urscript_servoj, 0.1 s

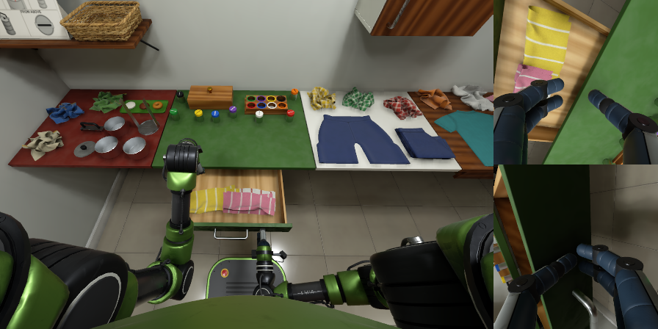R joints -96 -29 99 -89 -96 -70, 281 -64 730, 78 0 -63, -63 0 -78, 0, tips 0 -7 144, 12 10 146, -12 10 147. L joints -10 0 136 -19 -87 -158, 491 191 953, 21 0 -98, 93 31 20, 30, tips 0 24 146, 12 -23 147, -12 -23 146. Torso joints 573. Base. Head 0 57. Camera 100 0 1565, 54 0 -84, 0 -100 0
servoj([-1.6819, -0.5102, 1.7313, -1.5457, -1.6819, -1.2215]) # right
rq_move(254) # right
set_thumb([0.000, -0.007, 0.144]) # right
set_index([0.012, 0.010, 0.146]) # right
set_middle([-0.012, 0.010, 0.147]) # right
servoj([-0.1663, -0.0061, 2.3702, -0.3237, -1.5143, -2.7648]) # left
rq_move(195) # left
set_thumb([0.000, 0.024, 0.146]) # left
set_index([0.012, -0.023, 0.147]) # left
set_middle([-0.012, -0.023, 0.146]) # left
set_torso([0.573])
set_base([0.000, 0.000, 0.0000])
set_head([0.0014, 1.0020])

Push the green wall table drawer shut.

servoj([-1.5563, -0.5060, 1.7106, -1.6043, -1.5705, -1.2047]) # right
rq_move(239) # right
set_thumb([0.000, -0.014, 0.147]) # right
servoj([-0.1661, -0.0050, 2.3691, -0.3235, -1.5145, -2.7650]) # left
set_thumb([0.000, 0.025, 0.145]) # left
set_base([0.000, 0.000, -0.0001])
